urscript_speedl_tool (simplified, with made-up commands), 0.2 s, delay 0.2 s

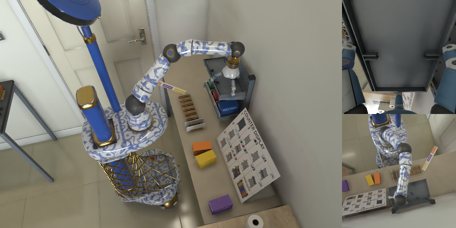R 233 1090 1030, -11 99 -2, 94 10 -31, 142, tips 0 -90 141, 77 47 140, -73 42 142. Base. Camera 2217, -6 79 61, 100 8 0

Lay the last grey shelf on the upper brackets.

speedl(in_tool([-0.001, -0.001, 0.002, -0.03, -0.01, 0.01]), a=5)
rq_move(0)
set_thumb([0.000, 0.000, 0.000])
set_index([0.000, 0.000, 0.000])
set_middle([0.000, 0.000, 0.000])
set_base([0.000, 0.000, 0.00])
